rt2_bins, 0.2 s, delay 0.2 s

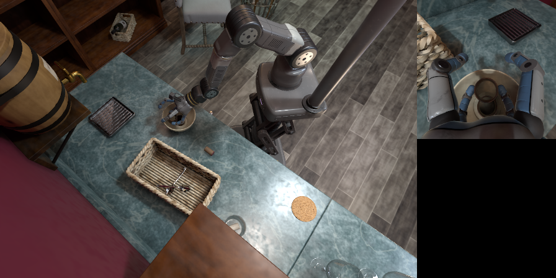R 541 94 91, 81 14 -57, -28 -76 -58, 74, tips 0 -49 123, 49 0 123, 0 39 122, -40 0 122. Camera 415 610 942, -4 -41 -91, -99 10 0

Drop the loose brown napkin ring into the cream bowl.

0 128 128 128 128 128 128 87 128 128 128 128 128 128 128 132 129 125 128 128
